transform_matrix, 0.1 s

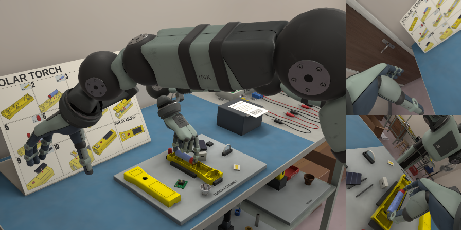R 556 -214 52, 0 -2 -100, -92 39 -1, 41, tips 13 4 105, 12 77 106, 6 38 52, -9 36 47. L 633 203 242, 0 0 -100, -100 0 0, 81, tips 13 10 103, 18 -89 104, 3 -89 105, -11 -90 102. Base. Camera 258 658 602, 33 -84 -43, -93 -38 3
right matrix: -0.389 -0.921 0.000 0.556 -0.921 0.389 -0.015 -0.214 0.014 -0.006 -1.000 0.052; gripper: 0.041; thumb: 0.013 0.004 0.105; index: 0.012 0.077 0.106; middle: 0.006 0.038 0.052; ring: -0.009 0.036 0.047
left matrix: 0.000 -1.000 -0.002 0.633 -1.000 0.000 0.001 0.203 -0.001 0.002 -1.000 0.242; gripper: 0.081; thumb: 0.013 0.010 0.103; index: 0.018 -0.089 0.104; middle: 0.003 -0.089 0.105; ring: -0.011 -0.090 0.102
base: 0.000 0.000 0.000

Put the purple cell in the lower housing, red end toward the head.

right matrix: -0.390 -0.921 0.001 0.555 -0.921 0.390 -0.016 -0.215 0.014 -0.007 -1.000 0.048; gripper: 0.026; thumb: 0.013 0.015 0.105; index: 0.013 0.066 0.106
left matrix: 0.000 -1.000 -0.001 0.633 -1.000 0.000 0.002 0.203 -0.002 0.001 -1.000 0.242
